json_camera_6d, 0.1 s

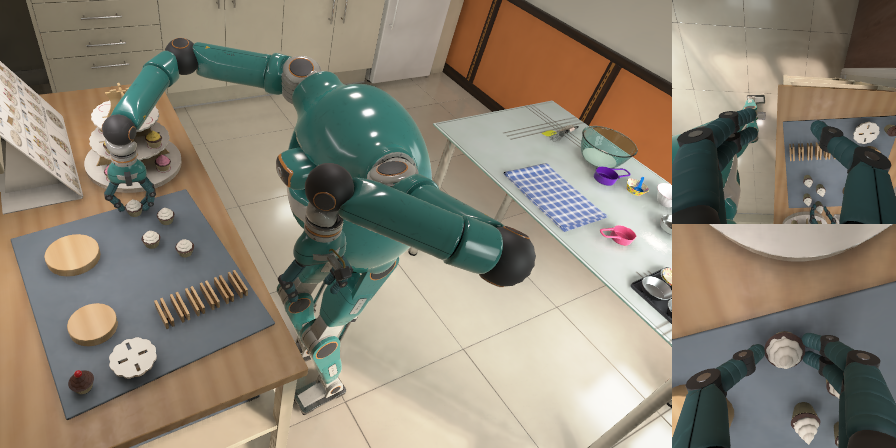R -540 -51 1322, -14 72 68, 91 -17 37, 41, tips 0 -30 145, 12 28 146, -12 29 147. L -41 116 888, -13 72 68, -88 24 -42, 60, tips 0 39 145, 12 -38 147, -12 -38 146. Base. Camera 981, 13 -72 -69
{"right": {"position": [-0.540, -0.051, 1.322], "rotation": [-0.382, -0.673, 0.633, 0.914, -0.173, 0.368], "gripper": 0.041, "thumb": [0.000, -0.030, 0.145], "index": [0.012, 0.028, 0.146], "middle": [-0.012, 0.029, 0.147]}, "left": {"position": [-0.041, 0.116, 0.888], "rotation": [0.466, 0.649, -0.601, -0.875, 0.236, -0.423], "gripper": 0.060, "thumb": [0.000, 0.039, 0.145], "index": [0.012, -0.038, 0.147], "middle": [-0.012, -0.038, 0.146]}, "base": [0.000, 0.000, 0.000]}

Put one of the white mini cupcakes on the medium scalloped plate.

{"right": {"position": [-0.540, -0.051, 1.322], "rotation": [-0.383, -0.673, 0.633, 0.914, -0.173, 0.368], "gripper": 0.024, "thumb": [0.000, -0.025, 0.144], "index": [0.012, 0.025, 0.146], "middle": [-0.012, 0.025, 0.146]}, "left": {"position": [-0.041, 0.116, 0.888], "rotation": [0.465, 0.650, -0.601, -0.875, 0.236, -0.423], "gripper": 0.060, "thumb": [0.000, 0.039, 0.145], "index": [0.012, -0.038, 0.146], "middle": [-0.012, -0.038, 0.146]}, "base": [0.000, 0.000, 0.000]}
